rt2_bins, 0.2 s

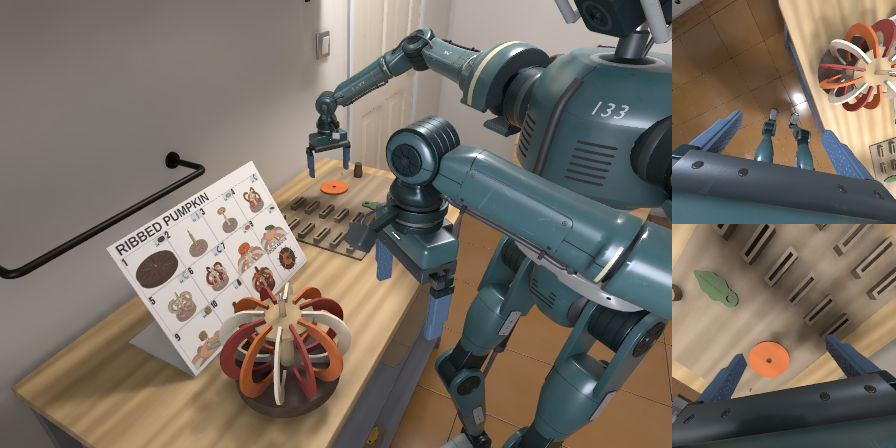R 248 -684 120, 0 3 -100, 100 8 0, 110. L 477 109 327, 0 0 -100, 0 -100 0, 110. Base. Camera 734 462 719, -34 -77 -54, -91 41 -1

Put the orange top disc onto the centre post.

0 106 96 114 126 129 128 1 128 128 128 128 128 128 0 128 128 128
